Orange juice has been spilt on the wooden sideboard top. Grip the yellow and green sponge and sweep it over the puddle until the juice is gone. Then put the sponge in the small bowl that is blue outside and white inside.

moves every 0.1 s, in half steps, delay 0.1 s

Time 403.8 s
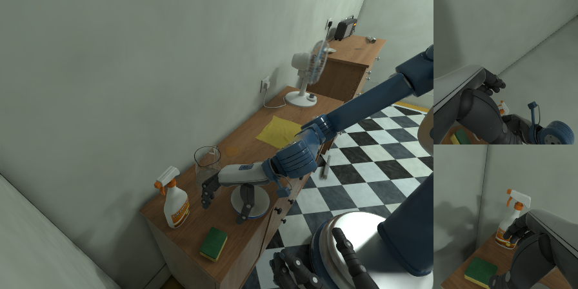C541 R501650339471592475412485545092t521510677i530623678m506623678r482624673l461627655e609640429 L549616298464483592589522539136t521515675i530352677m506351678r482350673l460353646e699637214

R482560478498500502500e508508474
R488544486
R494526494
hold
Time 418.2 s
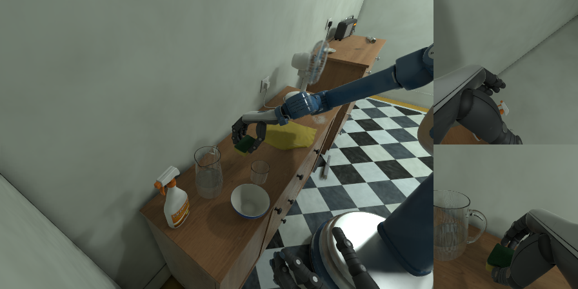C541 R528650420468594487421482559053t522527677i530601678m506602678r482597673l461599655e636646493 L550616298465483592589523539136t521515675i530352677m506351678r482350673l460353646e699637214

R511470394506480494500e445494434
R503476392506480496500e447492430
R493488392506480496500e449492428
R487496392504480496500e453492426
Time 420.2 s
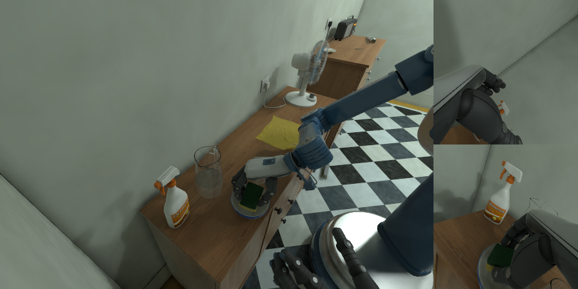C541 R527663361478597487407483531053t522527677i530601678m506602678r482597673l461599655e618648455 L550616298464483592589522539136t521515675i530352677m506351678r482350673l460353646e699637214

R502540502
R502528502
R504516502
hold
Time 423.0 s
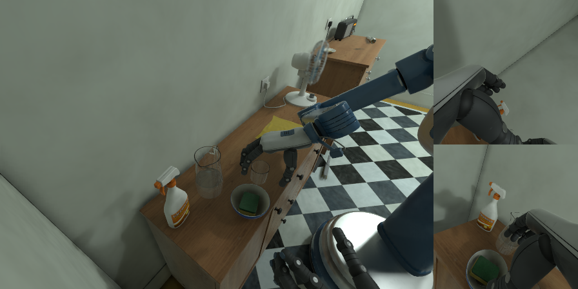C541 R538636366477596486407482532109t521501676i530632678m506632678r482632673l461634652e613642456 L550616298464483592589523539136t521515675i530352677m506351678r482350673l460353646e699637214

hold
R502498502
hold
hold
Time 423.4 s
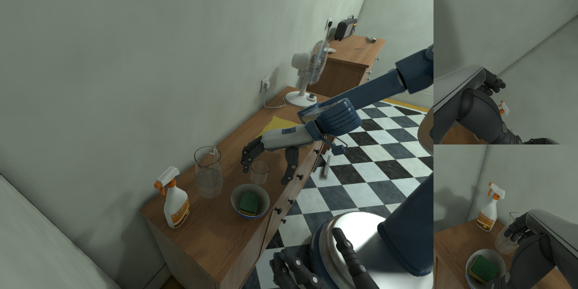C541 R538635366477596487407483531110t521501676i530632678m506632678r482632673l461635652e613641456 L549616298464483592589523539136t521515675i530352677m506351678r482350673l460353646e699637214

hold
hold
hold
hold
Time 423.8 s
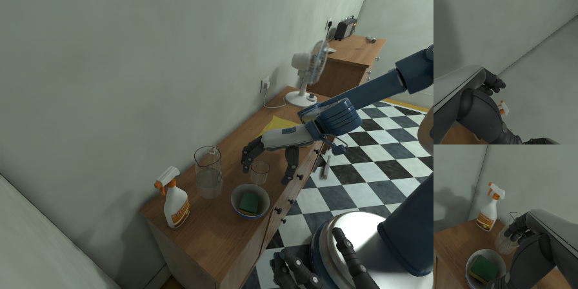C541 R538635366477597487407483531110t521501676i530632678m506632678r482632673l461635652e613641456 L550616298464483592589523539136t521515675i530352677m506351678r482350673l460353646e699637214

hold
hold
hold
hold
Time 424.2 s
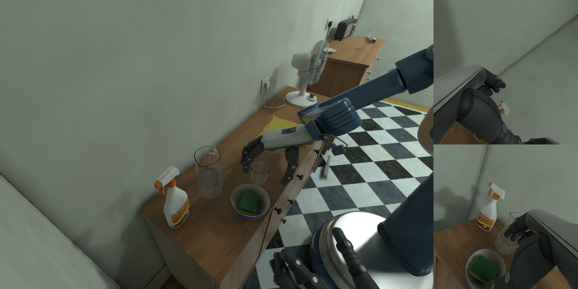C541 R538635366477597487407483531110t521501676i530632678m506632678r482632673l461635652e613641456 L550616298464483592589523539136t521515675i530352677m506351678r482350673l460353646e699637214

hold
hold
hold
hold
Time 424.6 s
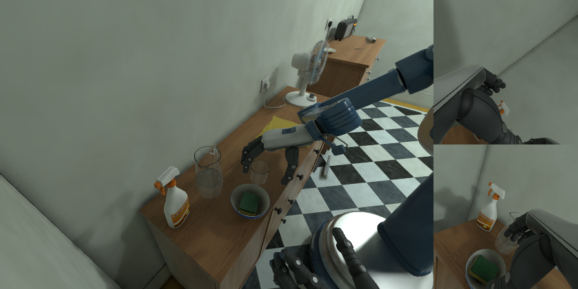C541 R538635366477597487407483531110t521501676i530632678m506632678r482632673l461635652e613641456 L550616298464483592589523539136t521515675i530352677m506351678r482350673l460353646e699637214

hold
hold
hold
hold
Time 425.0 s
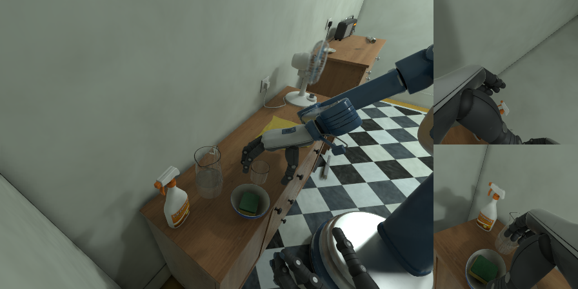C541 R538635366477597487407483531110t521501676i530632678m506632678r482632673l461635652e613641456 L550616298464483592589523539136t521515675i530352677m506351678r482350673l460353646e699637214

done
